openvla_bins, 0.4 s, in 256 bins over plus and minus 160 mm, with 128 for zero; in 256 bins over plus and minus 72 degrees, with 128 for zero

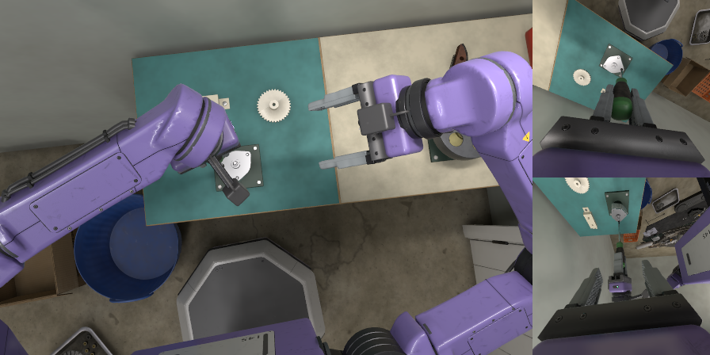R 83 -60 611, -72 14 67, 19 98 0, 70. L -88 -39 707, 1 9 100, -90 43 -3, 29. Camera 930, -1 -9 -100

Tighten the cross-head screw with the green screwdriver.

128 128 128 128 128 128 191 128 128 128 127 121 52 52
